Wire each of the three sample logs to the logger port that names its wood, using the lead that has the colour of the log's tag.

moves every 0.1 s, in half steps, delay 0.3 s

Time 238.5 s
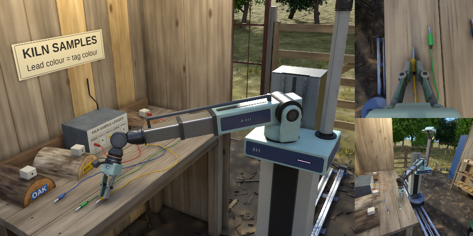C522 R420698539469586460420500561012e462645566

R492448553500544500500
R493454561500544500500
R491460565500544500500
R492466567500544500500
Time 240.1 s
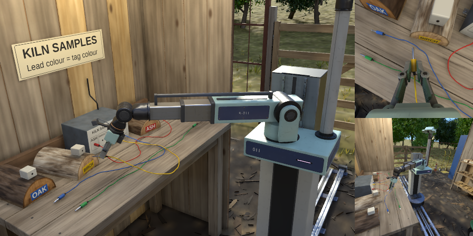C522 R412676583450586507515501599012e465628581

R464506522500520500500
R471500513
R481500508
R489498505
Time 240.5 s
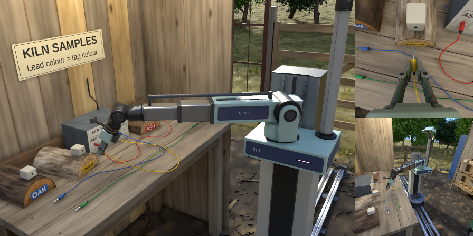C522 R406678591453586517535500594012e457629582

hold
R498500500
hold
hold
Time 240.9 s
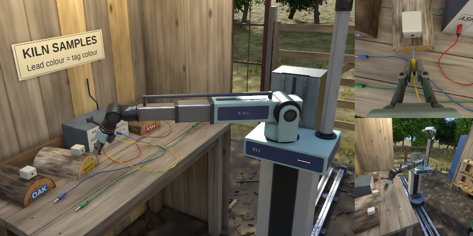C522 R403678592453586519538500593012e454629583

R492500503500502500500
R483498506
R475498509
R473498511
R475500509
